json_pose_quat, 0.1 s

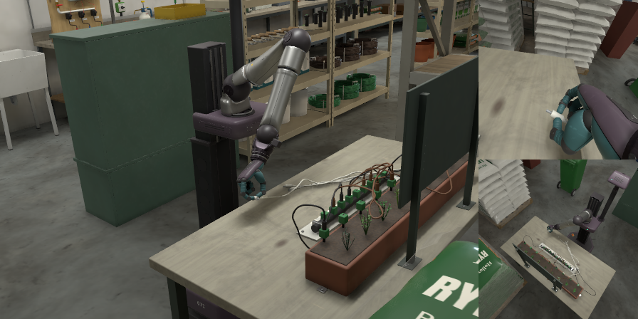R 415 -328 80, 40 -15 -90, -36 -93 0, 1, tips 18 35 106, 19 57 107, 7 45 62, -10 43 55, -22 42 51. Base. Camera 1392 -1466 845, -62 68 -38, 75 66 -6
{"arm": {"position": [0.415, -0.328, 0.080], "rotation": [0.040, 0.960, -0.178, 0.215], "gripper": 0.001, "thumb": [0.018, 0.035, 0.106], "index": [0.019, 0.057, 0.107], "middle": [0.007, 0.045, 0.062], "ring": [-0.010, 0.043, 0.055], "little": [-0.022, 0.042, 0.051]}, "base": [0.000, 0.000, 0.000]}

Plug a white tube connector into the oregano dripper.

{"arm": {"position": [0.416, -0.334, 0.079], "gripper": 0.000, "thumb": [0.018, 0.042, 0.103], "index": [0.020, 0.050, 0.102], "ring": [-0.010, 0.043, 0.056], "little": [-0.022, 0.041, 0.051]}}
